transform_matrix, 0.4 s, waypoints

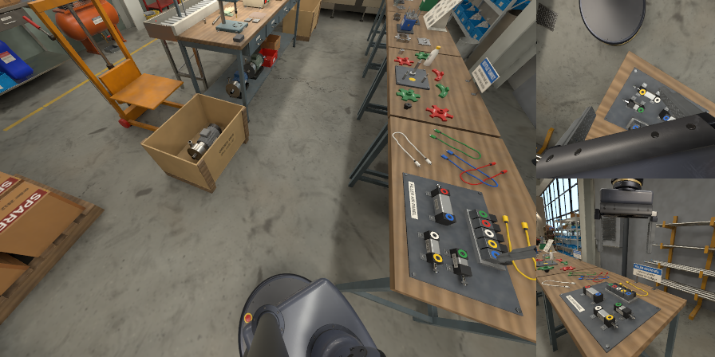R 466 -20 337, 0 0 -100, 0 100 0, 110. Base. Head 63 57. Camera -28 218 758, 25 48 -84, 89 -45 0
matrix: -1.000 0.000 0.000 0.466 0.000 1.000 -0.002 -0.020 0.000 -0.002 -1.000 0.337; gripper: 0.110
base: 0.000 0.000 0.000
head: 1.099 0.997

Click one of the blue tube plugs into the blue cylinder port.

matrix: -1.000 0.000 -0.001 0.466 0.000 1.000 -0.001 -0.022 0.001 -0.001 -1.000 0.336
base: 0.006 0.037 -0.036
